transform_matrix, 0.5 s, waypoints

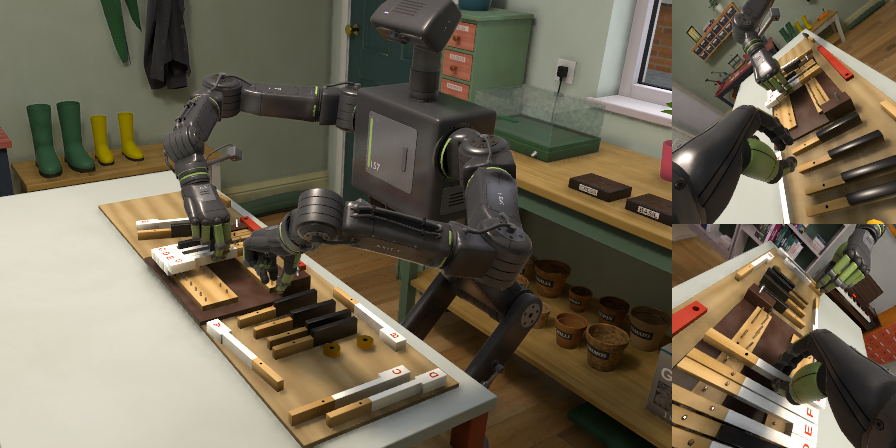R 497 -15 67, 1 3 -100, 3 100 3, 7, tips 15 35 124, 24 57 125, 7 58 125, -10 43 56, -22 41 51. L 506 235 120, 0 -20 -98, -8 98 -19, 15, tips 15 -31 124, 24 -62 125, 7 -62 126, -10 -40 66, -21 -39 60. Base. Camera 1024 1142 675, -53 -75 -40, -83 56 4
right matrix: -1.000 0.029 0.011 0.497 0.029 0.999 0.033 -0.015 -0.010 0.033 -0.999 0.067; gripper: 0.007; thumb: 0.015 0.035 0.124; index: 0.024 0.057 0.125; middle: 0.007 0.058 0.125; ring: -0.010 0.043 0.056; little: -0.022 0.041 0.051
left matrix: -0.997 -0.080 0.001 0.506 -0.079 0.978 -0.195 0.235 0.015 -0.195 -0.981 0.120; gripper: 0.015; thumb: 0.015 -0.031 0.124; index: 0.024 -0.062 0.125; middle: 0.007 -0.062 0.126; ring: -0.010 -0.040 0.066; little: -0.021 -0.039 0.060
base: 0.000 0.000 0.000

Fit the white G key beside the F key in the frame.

right matrix: -0.999 0.032 0.006 0.498 0.032 0.999 0.035 -0.016 -0.005 0.035 -0.999 0.065; gripper: 0.000; thumb: 0.015 0.039 0.123; index: 0.023 0.055 0.125; middle: 0.007 0.055 0.124; ring: -0.010 0.044 0.055; little: -0.021 0.041 0.051
left matrix: -0.997 -0.081 0.001 0.506 -0.079 0.978 -0.195 0.236 0.015 -0.194 -0.981 0.120; gripper: 0.016; thumb: 0.015 -0.031 0.125; index: 0.024 -0.062 0.126
base: -0.001 0.001 0.001
